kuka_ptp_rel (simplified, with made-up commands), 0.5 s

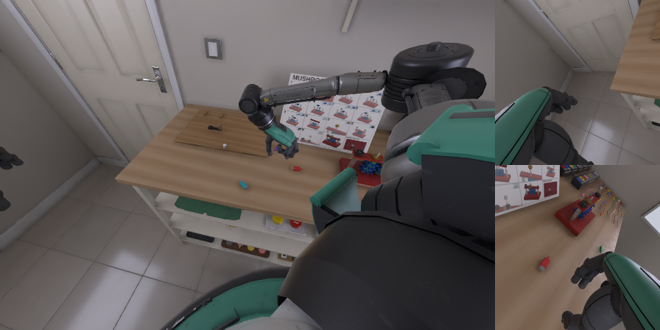R joints 111 70 -123 112 -94 111 -8, 342 -392 137, 0 0 -100, -68 -73 0, 42, tips 15 18 124, 23 75 125, 6 75 126, -10 40 66, -21 39 59. L joints 53 41 -30 118 44 -104 42, 487 193 279, 0 -1 -100, -100 0 0, 96, tips 15 12 123, 21 -106 124, 4 -106 125, -13 -107 122, -28 -104 102. Torso joints 353. Base. Head -37 46. Camera 79 -44 530, 53 -42 -74, -60 -80 2

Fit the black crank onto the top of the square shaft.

R: PTP_REL {A1 -0.34, A2 -1.60, A3 0.21, A4 -0.83, A5 0.82, A6 0.06, A7 0.64}
L: PTP_REL {A1 -0.52, A2 0.49, A3 0.50, A4 -1.05, A5 0.35, A6 1.12, A7 -0.92}
SET_base({forward 25.2, left 5.1, turn_left 4.73})
